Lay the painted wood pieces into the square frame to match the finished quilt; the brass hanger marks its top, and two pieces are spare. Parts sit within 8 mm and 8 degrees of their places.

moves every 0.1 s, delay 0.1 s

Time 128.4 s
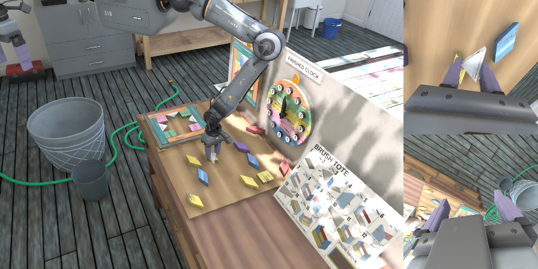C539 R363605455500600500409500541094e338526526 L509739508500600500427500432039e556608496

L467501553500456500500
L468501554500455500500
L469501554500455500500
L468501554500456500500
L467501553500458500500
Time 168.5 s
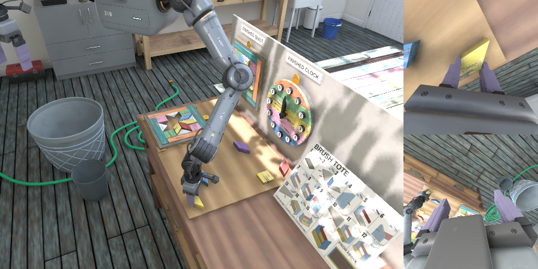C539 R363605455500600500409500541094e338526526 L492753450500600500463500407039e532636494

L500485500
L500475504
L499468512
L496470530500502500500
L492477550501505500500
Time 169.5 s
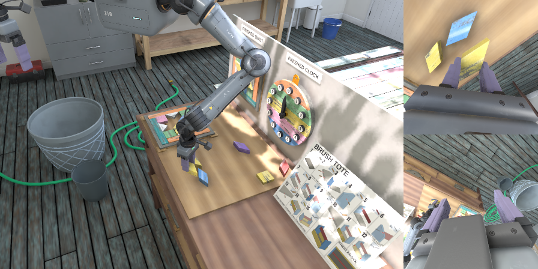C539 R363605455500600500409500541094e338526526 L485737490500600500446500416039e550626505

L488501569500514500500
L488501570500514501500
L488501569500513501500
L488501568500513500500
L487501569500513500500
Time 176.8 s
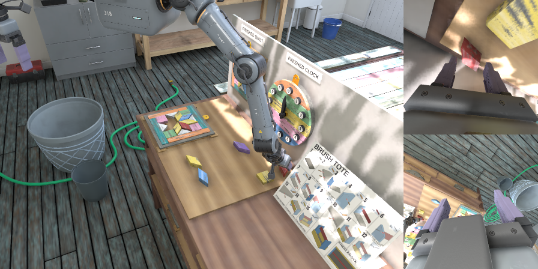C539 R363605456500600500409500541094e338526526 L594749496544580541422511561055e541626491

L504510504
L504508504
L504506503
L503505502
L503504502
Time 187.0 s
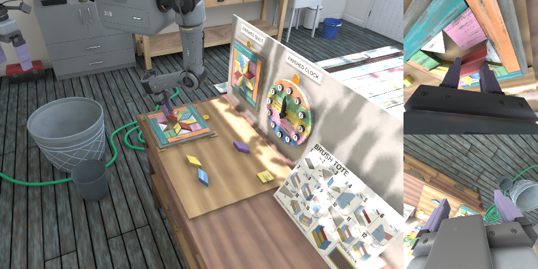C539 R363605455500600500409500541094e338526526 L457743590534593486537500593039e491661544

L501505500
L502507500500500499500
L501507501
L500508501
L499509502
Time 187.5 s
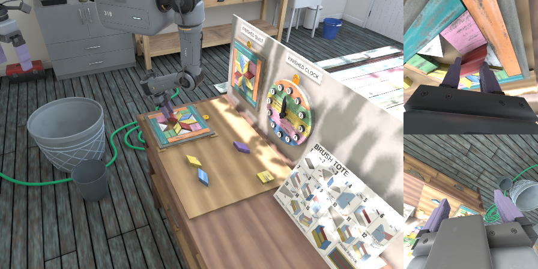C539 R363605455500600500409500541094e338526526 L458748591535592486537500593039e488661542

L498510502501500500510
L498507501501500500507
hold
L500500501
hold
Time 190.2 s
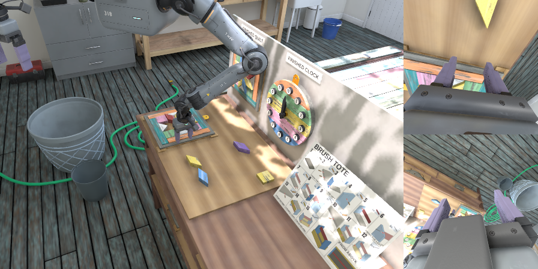C539 R363605455500600500409500541094e338526526 L481742527496600504427500432056e552630521

L518501462496455496500
L517502463497467497500
L515502465499481497500
L511501473500491498500
L507500482
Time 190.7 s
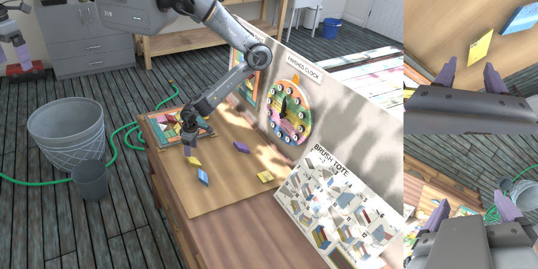C539 R363605455500600500409500541094e338526526 L489742510500600500463500407056e554628522

L504500493500500500500
L501500498
L500500500
hold
L500501500
L500507501
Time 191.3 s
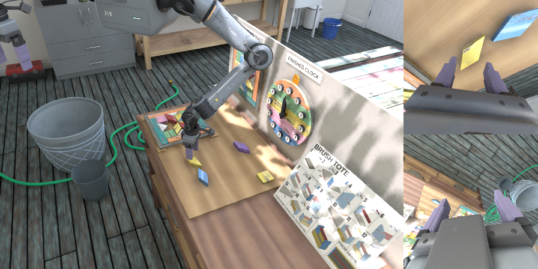C539 R363605455500600500409500541094e338526526 L490743508500600500463500407056e554627521

L500514501
L500519501
L499520500
L500516500
L500510500
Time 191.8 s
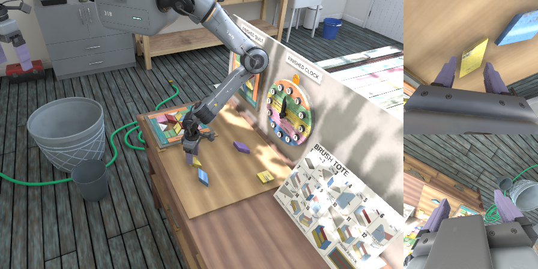C539 R363605455500600500409500541094e338526526 L490752509500600500463500407056e550632523

L500505500
hold
L500500500
L501500500500500500472
hold
hold
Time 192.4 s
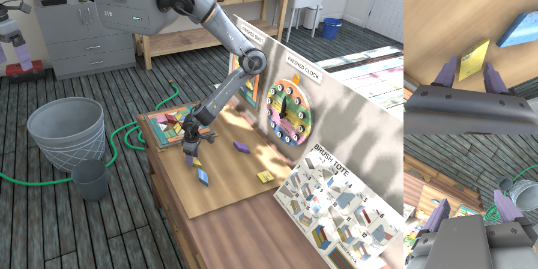C539 R363605455500600500409500541094e338526526 L490753509500600500463500407056e549633523

hold
hold
hold
hold
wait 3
L500494500
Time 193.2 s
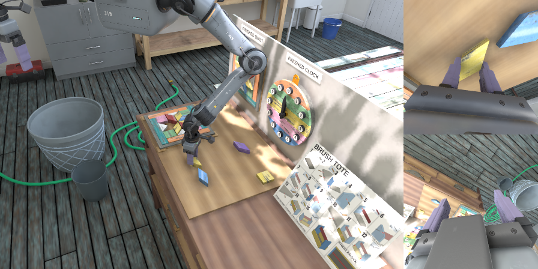C539 R363605455500600500409500541094e338526526 L490753509500600500463500407039e549633523

L499487500
L499477503
L496469509500499500500
L488470524500494500500
L478476541500489500500
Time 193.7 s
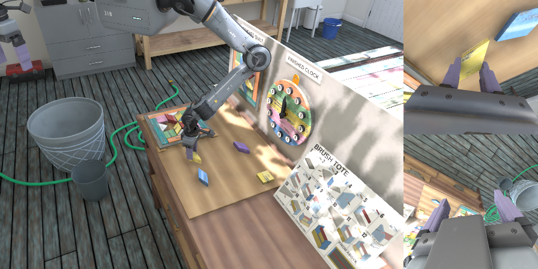C539 R363605455500600500409500541094e338526526 L488742511500600500465500406039e554627523

L472487554500482500500
L470496558500477500500
L468500560500475500500
L469501559499476500500
L470502558499476500500
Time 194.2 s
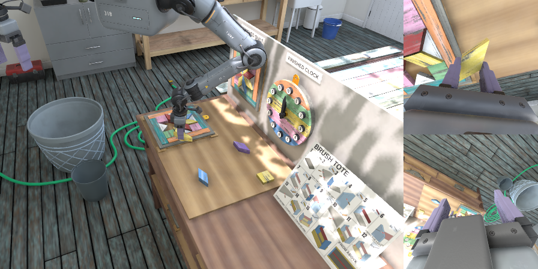C539 R363605456500600500409500541094e338526526 L471737545500600500508500400039e547636538

L470502558500476500500
L471502555500479500500
L474503550499484500500
L480506539499492499500
L484508530
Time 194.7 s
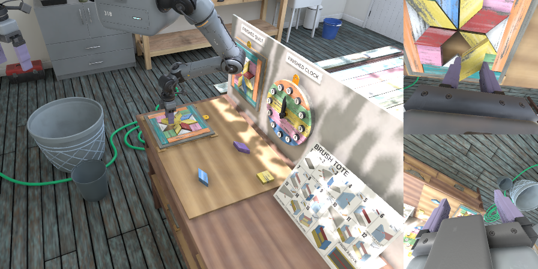C539 R363605456500600500409500541094e338526526 L457739572500600500539500408039e529647554

L490509518
L496509510
L500506504501499501500
L500502501
L500500499500500500500
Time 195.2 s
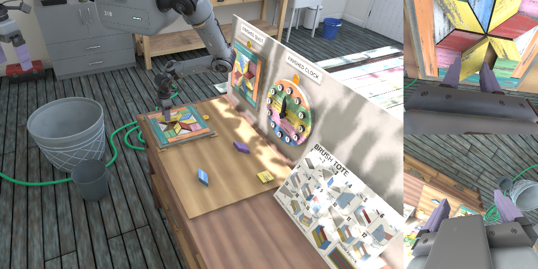C539 R363605455500600500409500541094e338526526 L454743580500600500540500408039e525648558

hold
hold
L500503500
L500505500
L500505500
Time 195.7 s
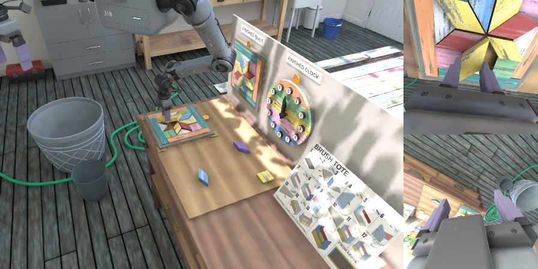C539 R363605455500600500409500541094e338526526 L454744579500600500540500408039e525648558

L500504500
L501505501
L502506501
L502507501
L500508500
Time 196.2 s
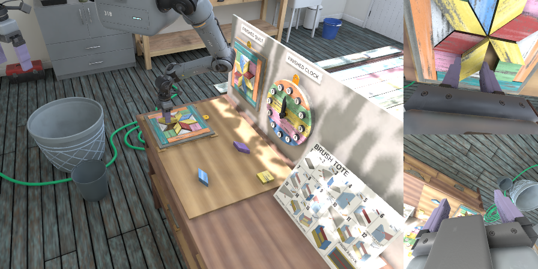C539 R363605455500600500409500541094e338526526 L454747580500600500540500408039e524648559

L498510501
L497510501500500500510
L498507500500500500507
hold
hold
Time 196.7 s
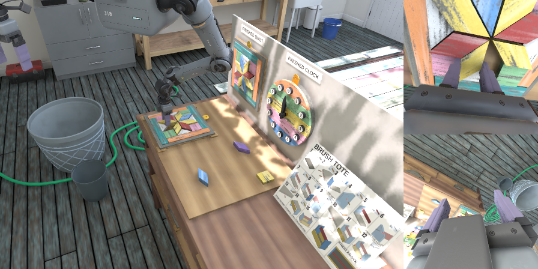C539 R363605456500600500409500541094e338526526 L453751580500600500540500408039e522649560

hold
hold
hold
hold
L500492500500500500510
L501483498
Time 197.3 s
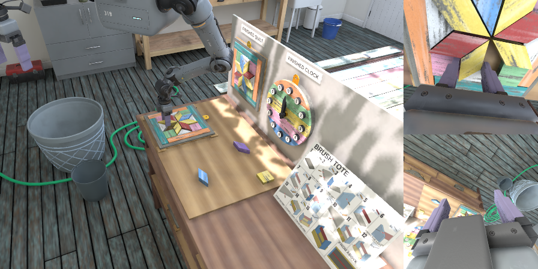C539 R363605455500600500409500541094e338526526 L453748580500600500540500408046e523649560

L508477485500501500500
L516476469500504500500
L525484453500511500500
L530494443500519500500
L532500437500524500500
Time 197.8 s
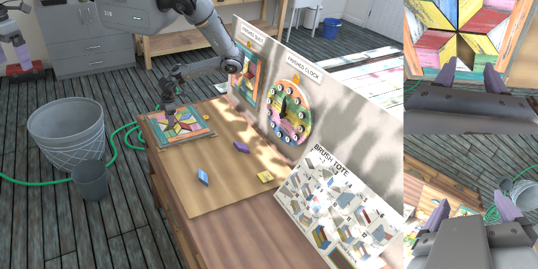C539 R363605455500600500409500541094e338526526 L463740561500600500524500403056e538643546

L532501438500526500500
L532501438500526500500
L532501439500526500500
L532502439500526500500
L532502439500527500500
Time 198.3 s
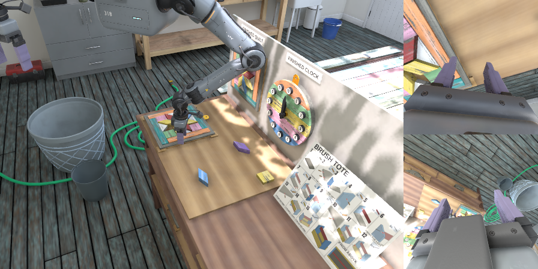C539 R363605456500600500409500541094e338526526 L481741526500600499475499403056e552631529

L532501439501527500500
L532501440501526500500
L531502443500523500500
L528502448500519500500
L522501457500511500500
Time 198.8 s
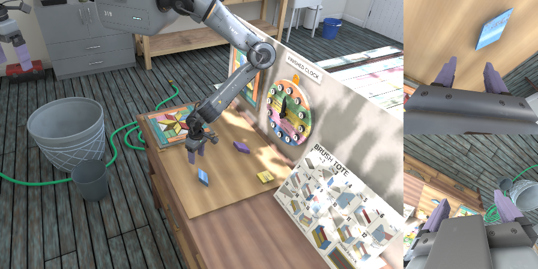C539 R363605455500600500409500541094e338526526 L497742494500600500435499424056e555622512

L518500465500505500500
L513501477
L508500485
L503500494
hold
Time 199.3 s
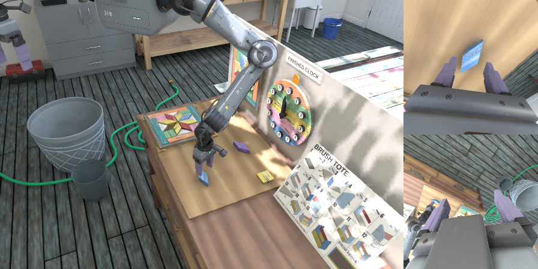C539 R363605455500600500409500541094e338526526 L504742482500600500431499427056e555620508

hold
hold
L500500500
L500504500
L500511500501500499500
L499517501
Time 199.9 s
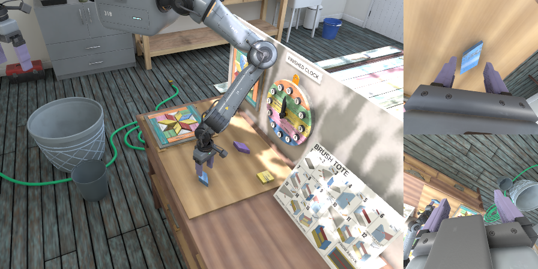C539 R363605455500600500409500541094e338526526 L504744482500600500431500427056e554622508

L499520500
L500519500
L500514500
L500507500
hold
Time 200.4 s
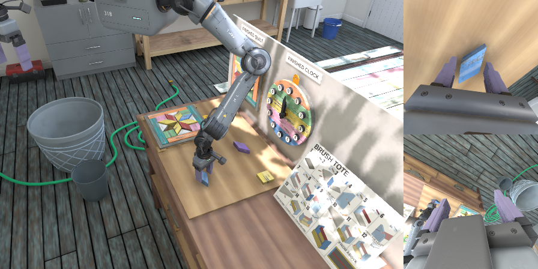C539 R363605455500600500409500541094e338526526 L503752482500600501431501427056e550628509

hold
L500500500500500500472
L500501500
hold
hold
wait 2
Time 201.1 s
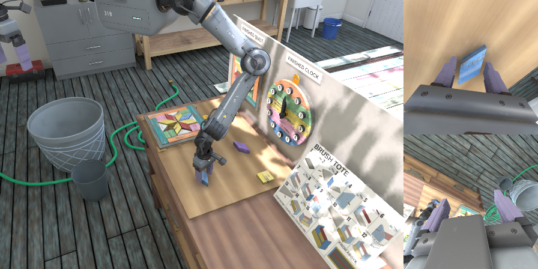C539 R363605455500600500409500541094e338526526 L503753482500600500431501427056e550628509

hold
hold
hold
hold
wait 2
L500494500
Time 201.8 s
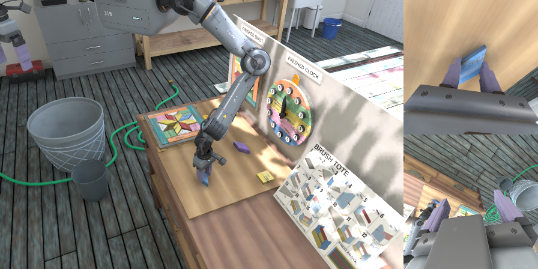C539 R363605455500600500409500541094e338526526 L503753482500600500431501427039e550628509

L500486501
L499475503
L495468509500502500500
L487470526500507500500
L477477543500514500500
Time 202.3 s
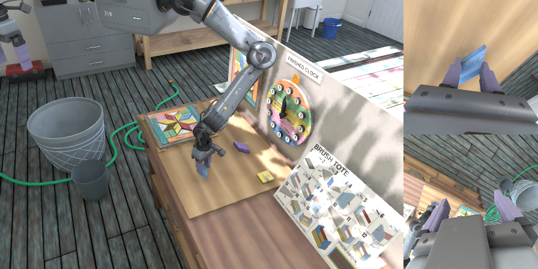C539 R363605455500600500409500541094e338526526 L501739487501600500428500431039e555620508

L471488556500522500500
L468497560500528500500
L467501561500530501500
L468501561500530501500
L469501561500530500500
